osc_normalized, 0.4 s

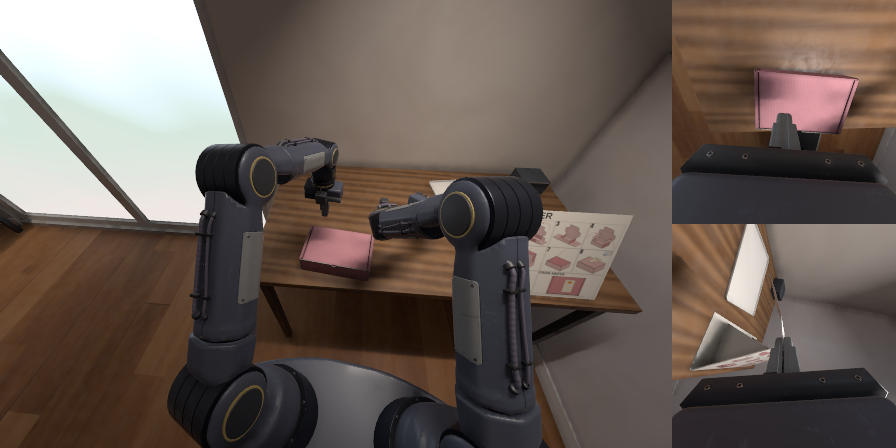R 619 -184 278, 65 -72 -24, 34 -1 94, 0. L 592 160 217, 0 0 -100, -1 -100 0, 0. Base. Head 11 49. Camera 50 15 805, 64 13 -76, 20 -98 0

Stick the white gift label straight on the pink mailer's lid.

[-0.233, 0.377, -0.372, 0.000, 0.000, 0.000, 1.00, 0.000, 0.000, 0.000, 0.000, 0.000, 0.000, 1.00, 0.000, 0.000, 0.000, 0.000, 0.000]
